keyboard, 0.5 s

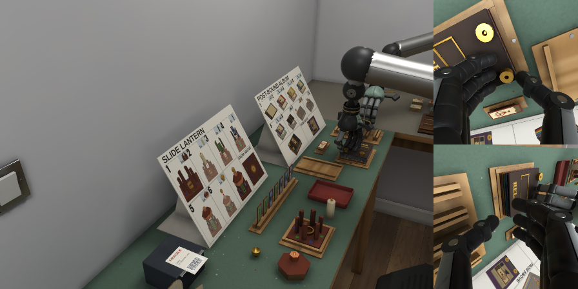R 586 685 1425, -35 71 -61, -35 -71 -62, 18, tips 0 -18 145, 23 16 147, 0 17 146, -23 16 146. L 464 730 1286, 0 100 0, -86 0 -51, 26, tips 0 23 145, 23 -21 146, 0 -21 146, -23 -21 147. Base. Camera 785, -2 47 88, 100 5 0

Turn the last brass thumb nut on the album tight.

L> w1 q62 x1
